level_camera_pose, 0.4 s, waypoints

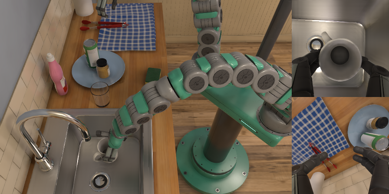R -179 709 1089, -2 100 -3, -47 -3 -88, 60, tips 0 -39 137, 12 38 139, -12 38 139. L -168 1003 516, -40 92 0, -1 -1 100, 69, tips 0 44 145, 12 -42 146, -12 -43 146. Camera 1847, 0 78 62, 100 0 0
R455677522498600497453497412060t500500500i500500500m500500500 L458751379460592500499499600069t500500500i500500500m500500500

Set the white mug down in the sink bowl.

Rt500499500 L458759379459591500499500600055t500465491i500529494m500530494
